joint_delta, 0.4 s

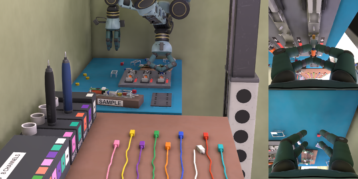R joints 8 2 3 94 1 -103 87, 441 -268 97, 0 -1 -100, 0 -100 1, 31, tips 18 -24 131, 19 24 131, -19 24 131, -19 -23 131. L joints 55 -11 -121 82 -117 86 -73, 210 -20 37, 0 37 -93, -100 1 1, 5, tips 19 12 109, 19 -10 109, -19 -6 108, -19 6 108. Torso joints 905. Base. Camera 160 1763 526, 9 -95 -30, -100 -9 0

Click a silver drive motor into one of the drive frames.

R500500500500500500500499i500500500m500500499r500500500 L498500497497499497500495t500497498i500503498m500504498r500496498
